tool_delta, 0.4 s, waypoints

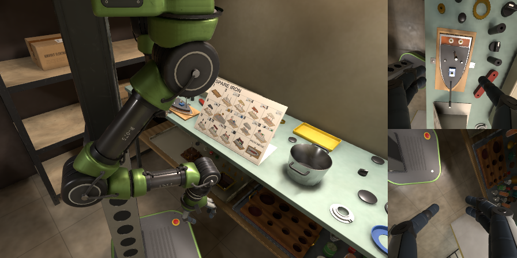R 63 773 515, 29 95 10, 89 -31 33, 49, tips 0 -34 146, 12 32 147, -12 32 147. L -68 628 1294, 0 100 0, 71 0 70, 99, tips 0 59 145, 12 -57 146, -12 -57 146. Base. Camera 775, 3 59 81, 100 -4 0

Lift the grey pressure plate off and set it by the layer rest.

R500500500500500500501t500500500i500500500m500500500 L489503583500500503501t500500500i500500500m500500500 B500500500
